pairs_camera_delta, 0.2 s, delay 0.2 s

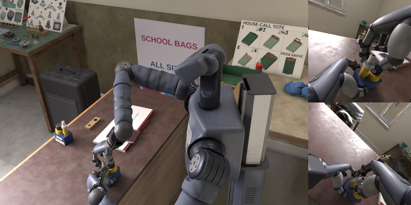R -209 264 1380, 5 84 55, -94 -14 30, 18, tips 15 30 124, 23 63 125, 6 63 125, -10 43 56, -22 41 51. L -206 326 1425, 44 7 90, 87 23 -44, 51, tips 16 -12 124, 24 -78 125, 6 -78 125, -10 -43 56, -22 -42 51. Base. Camera 1078, -5 -83 -55

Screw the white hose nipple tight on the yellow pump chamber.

R: position x=+1 y=+0 z=+0 rotation rx=+1.4 ry=+15.8 rz=+9.8 grip=-1 thumb thumb_x=+0 thumb_y=-1 thumb_z=+0 index index_x=+0 index_y=+1 index_z=+0 middle middle_x=+0 middle_y=+1 middle_z=+0 ring ring_x=+0 ring_y=+0 ring_z=+0 little little_x=+1 little_y=-1 little_z=+1 | L: position x=+0 y=+0 z=+0 rotation rx=+0.0 ry=+0.0 rz=-0.1 grip=-15 thumb thumb_x=+1 thumb_y=-17 thumb_z=-2 index index_x=-1 index_y=+8 index_z=-1 middle middle_x=+0 middle_y=+9 middle_z=-2 ring ring_x=+0 ring_y=+0 ring_z=+0 little little_x=+1 little_y=+0 little_z=+0 | base forward=+0 left=+0 turn_left=+0.0
